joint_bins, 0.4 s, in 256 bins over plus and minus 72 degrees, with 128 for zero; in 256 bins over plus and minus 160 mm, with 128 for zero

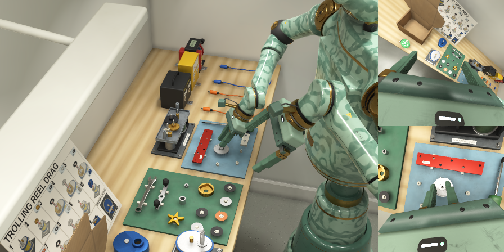R joints 26 55 -73 114 28 -68 -87, 372 -254 59, 51 2 -86, 3 -100 0, 23. L joints 64 79 -26 137 118 -104 -90, 391 306 518, 66 -17 -73, -2 -98 21, 110. Torso joints 474. Base. Camera 636 1298 1396, -7 -77 -63, -99 10 -1

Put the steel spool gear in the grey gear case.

127 125 127 121 122 134 127 54 128 128 128 128 128 128 128 255 128 128 128 128
